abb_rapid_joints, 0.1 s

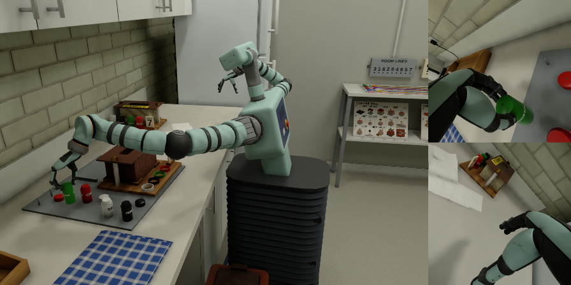R joints -30 83 88 134 137 -111 70, 327 -391 193, 0 0 -100, 100 0 0, 81, tips 13 -10 103, 18 89 104, 3 90 105. L joints 78 87 -50 61 90 -94 81, 592 632 111, 0 0 -100, -52 -85 1, 29, tips 13 -19 104, 20 -60 105, 5 -60 105. Torso joints 147. Base. Camera -150 1392 640, 28 -88 -38, -95 -30 -1
T_ROB_R: MoveAbsJ [-30.0,82.7,87.6,133.6,136.8,-111.3,69.6], vmax, fine, tool0;
T_ROB_R: g_MoveTo 80.6;
T_ROB_R: Set_thumb [12.6,-10.4,103.3];
T_ROB_R: Set_index [17.8,89.0,104.3];
T_ROB_R: Set_middle [3.4,89.6,105.3];
T_ROB_L: MoveAbsJ [77.7,86.5,-49.8,61.1,90.1,-93.5,81.5], vmax, fine, tool0;
T_ROB_L: g_MoveTo 28.7;
T_ROB_L: Set_thumb [12.8,-18.8,104.0];
T_ROB_L: Set_index [19.9,-60.1,105.2];
T_ROB_L: Set_middle [4.8,-60.0,104.9];
Set_torso [146.8];
Set_base [0.0,0.0,0.0];

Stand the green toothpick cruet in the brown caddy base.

T_ROB_R: MoveAbsJ [-30.0,82.7,87.5,133.6,136.7,-111.3,69.6], vmax, fine, tool0;
T_ROB_R: Set_thumb [12.6,-10.3,103.3];
T_ROB_L: MoveAbsJ [81.6,87.4,-46.3,58.0,93.5,-94.7,68.5], vmax, fine, tool0;
T_ROB_L: g_MoveTo 12.3;
T_ROB_L: Set_thumb [13.8,-35.8,100.0];
T_ROB_L: Set_index [18.9,-50.1,103.2];
T_ROB_L: Set_middle [4.8,-53.0,102.9];
Set_base [0.0,0.1,0.0];
